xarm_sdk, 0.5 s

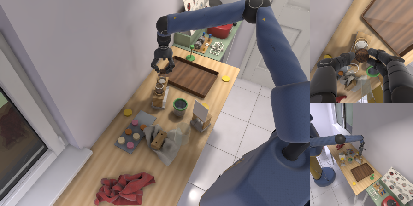R 900 -171 235, -1 1 -100, -46 -89 0, 33, tips 0 -28 176, 15 27 178, -15 28 178. Base. Camera 27 481 1294, 51 -34 -79, -56 -83 0
arm.set_servo_cartesian([899.6, -171.0, 234.8, -179.8, 0.4, -27.2])
arm.set_gripper_position(187)
arm.move_thumb(0.0, -28.3, 176.1)
arm.move_index(15.2, 27.5, 177.8)
arm.move_middle(-15.2, 27.8, 177.9)
base.move(0.0, 0.0, 0.0)

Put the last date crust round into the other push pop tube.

arm.set_servo_cartesian([899.6, -171.1, 231.1, -179.9, 0.4, -27.2])
arm.set_gripper_position(103)
arm.move_thumb(0.0, -22.3, 174.6)
arm.move_index(15.2, 22.6, 176.9)
arm.move_middle(-15.2, 22.8, 177.1)
base.move(0.0, -0.1, 0.0)
